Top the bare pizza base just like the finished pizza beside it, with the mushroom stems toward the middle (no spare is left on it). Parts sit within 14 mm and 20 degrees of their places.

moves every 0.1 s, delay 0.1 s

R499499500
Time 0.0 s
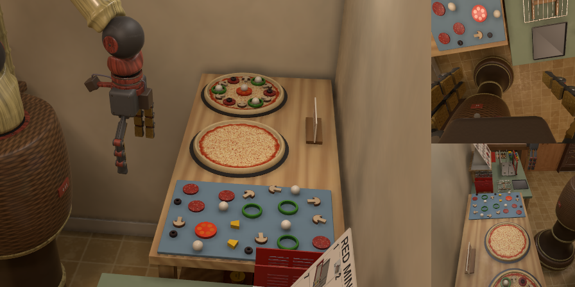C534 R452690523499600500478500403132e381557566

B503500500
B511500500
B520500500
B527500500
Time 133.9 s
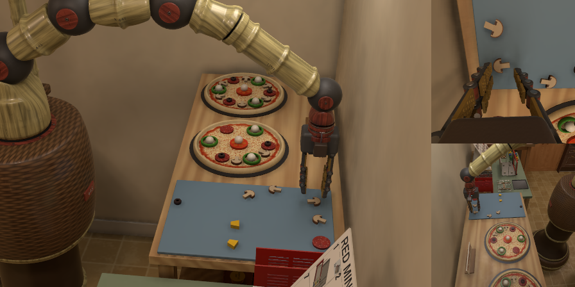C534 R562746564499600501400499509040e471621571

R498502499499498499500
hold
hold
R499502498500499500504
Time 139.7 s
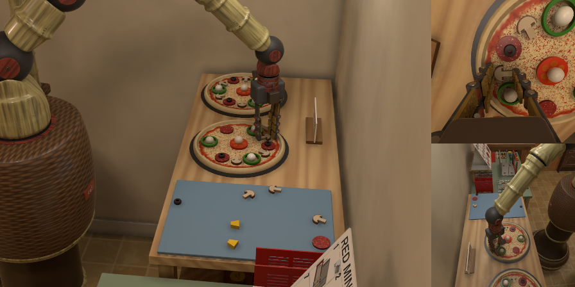C534 R535752640499600501408500461034e460612612

hold
hold
R499493499
R499482499
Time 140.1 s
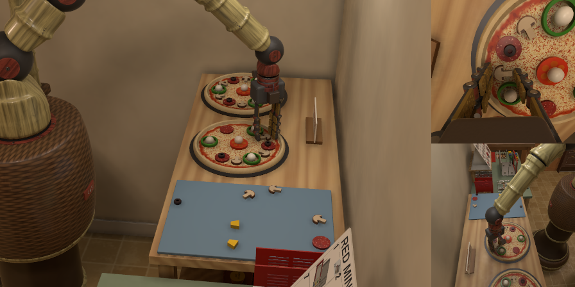C534 R535752639499600501408500461040e460612612

R497472493
R494469481500498500500
R490475467499497500500
R489484456499496500500
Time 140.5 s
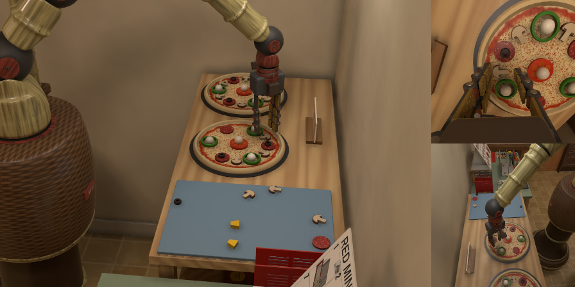C534 R534743636500600501408500460040e457605609

R487492451500495500500
R487497450500494500500
R488498450500494501500
R487499450499495501500
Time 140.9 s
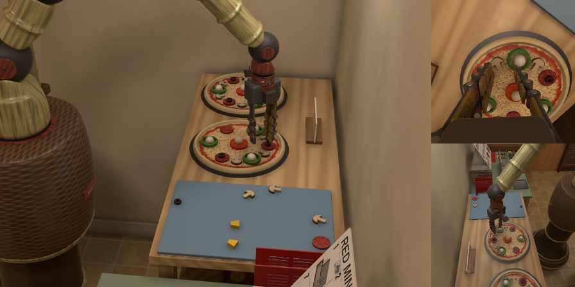C534 R529739614500600501412501452040e454597599

R488497450499495500500
R486498450499495500500
R487499450499494500500
R487500450499494500500
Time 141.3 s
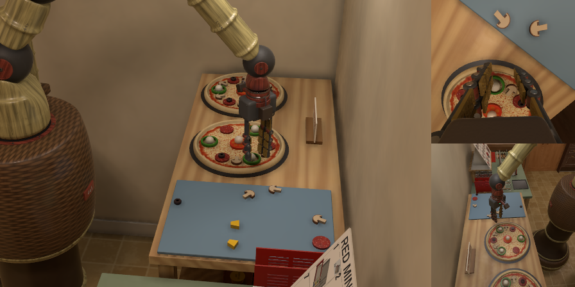C534 R524739593500600501416500446040e452593588

R488504452499495500500
R488511455500495500500
R490518463500495500500
R494521477499495500500
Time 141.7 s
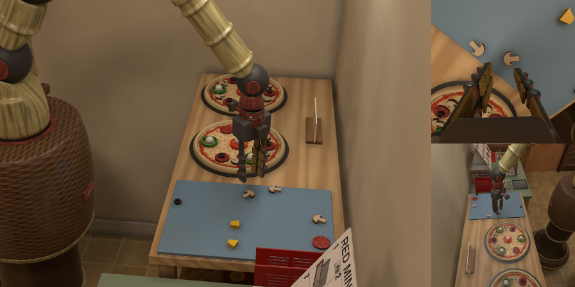C534 R519743574500600501421501439040e450593577

R497517490
R498509498499498500500
hold
hold
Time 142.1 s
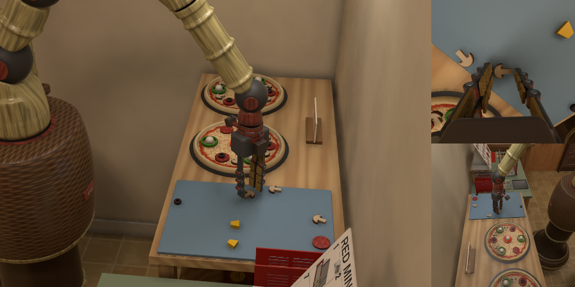C534 R519749570500600500423500436040e453597574

hold
hold
R500505500500501500504
R501510500
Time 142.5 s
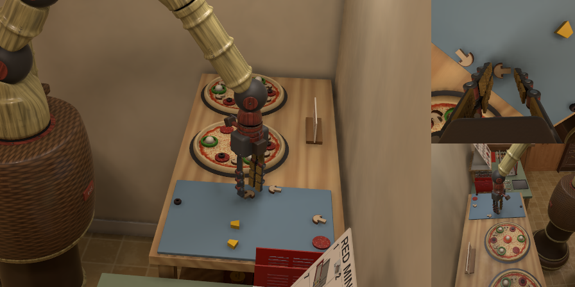C534 R518749570500600500423500436040e453597574

R500509500
hold
hold
R498497499
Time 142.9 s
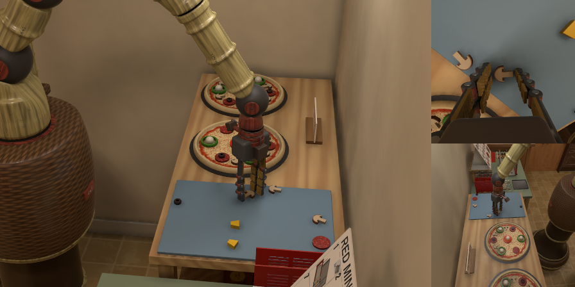C534 R519753570499600500423499436044e455600574

hold
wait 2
R499498500500500500490
hold
hold
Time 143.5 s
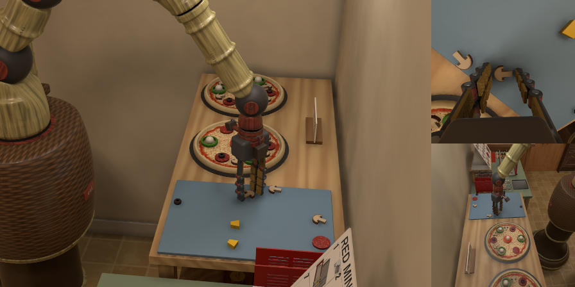C534 R519752570499600500423500436044e455599574

hold
hold
hold
hold
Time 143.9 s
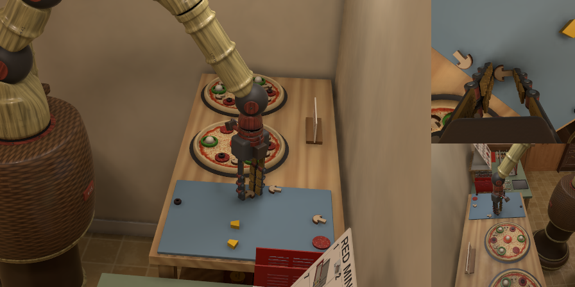C534 R519752570499600500423500436034e455599574

hold
R499493499
R499484499
R499474507500498500500
R497468521500495500500
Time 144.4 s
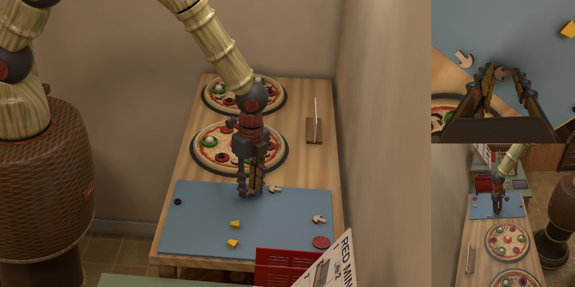C534 R519750570500600500423500436034e454598574

R497471536500491500500
R497482549500488500500
R497493556500486500500
R499497557501485500500
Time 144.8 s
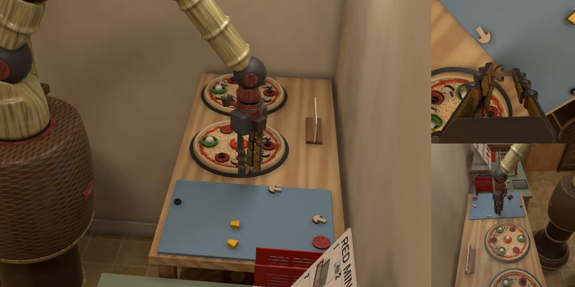C534 R518739584500600500431500428034e449591582

R498497556501485500500
R497498556501486500500
R496498557501486500500
R497498557501486500500
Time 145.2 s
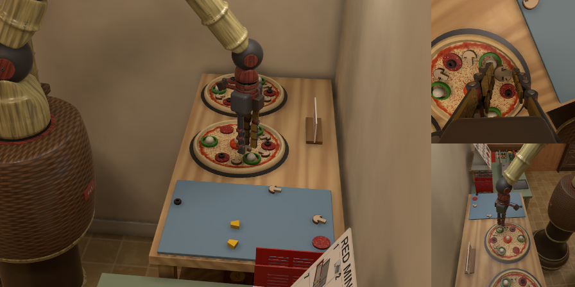C534 R518739608500600499448499415034e448591595

R497498557501486500500
R497499557501485500500
R497501556501485500500
R498504554501486500500
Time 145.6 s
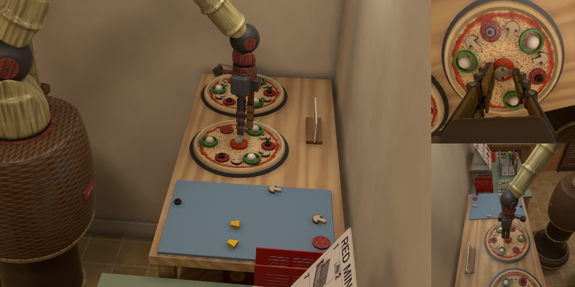C534 R517739633500600499467499406034e447594608

R498510545501487500500
R498516530501488500500
R498514514501491500500
R499506504
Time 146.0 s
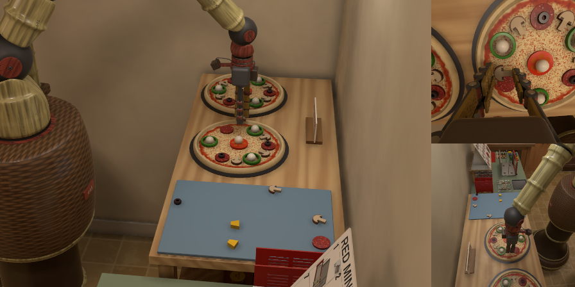C534 R516744652499600499486499401034e449601619

R499499500501499499500
hold
hold
hold
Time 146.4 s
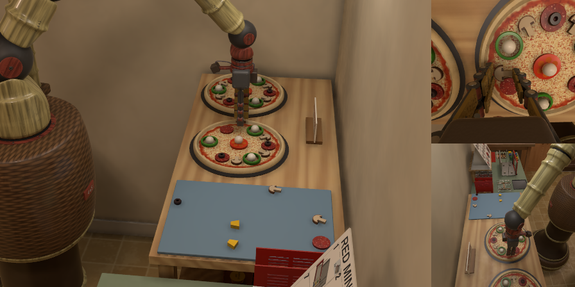C534 R516746653500600500490500400034e449602620

R499507499500499500500
R498514498
R498514498500499500500
R499508499
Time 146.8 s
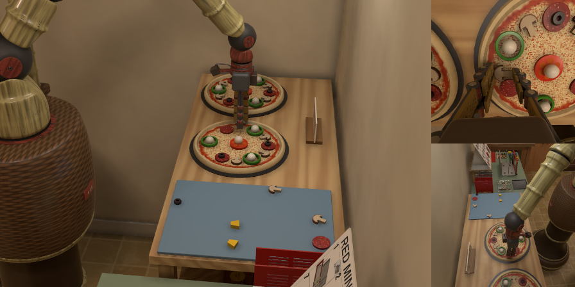C534 R516749653499600500491500400034e450604620

hold
hold
hold
hold
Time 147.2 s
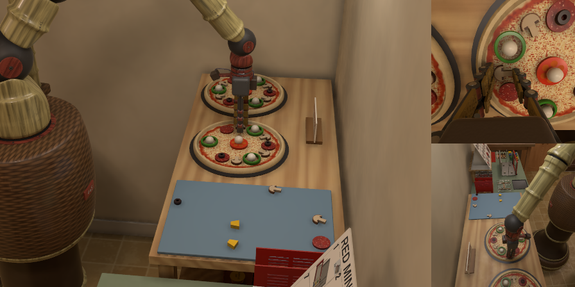C534 R516752653500600500492500400034e451605620

R499499500500500500506
hold
R499498499
hold
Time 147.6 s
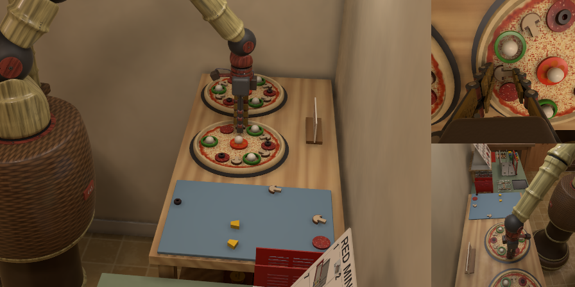C534 R516752653500600500492500400037e451606621

R499496499
R498486499
R499475497
R505469485500496500500
